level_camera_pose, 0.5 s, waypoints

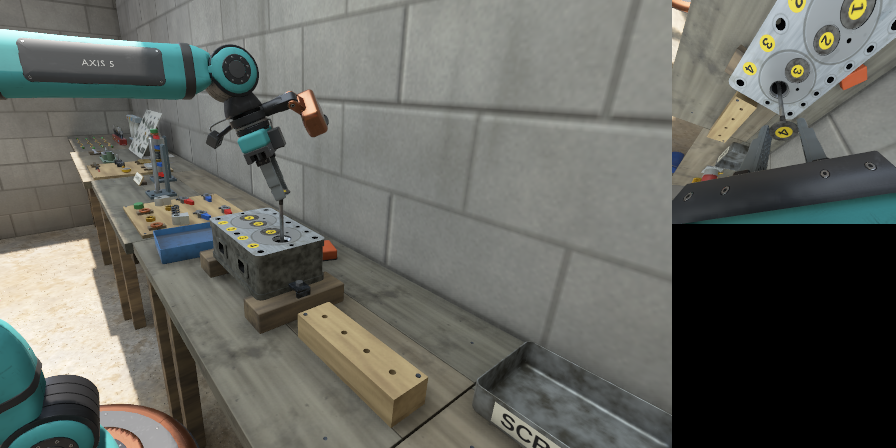R -105 190 694, 37 93 1, -3 0 100, 37. Camera 1233, 1 35 94, 100 -3 0
R474547423537593501497500600037

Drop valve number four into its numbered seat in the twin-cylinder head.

R474550423537593500498500600027
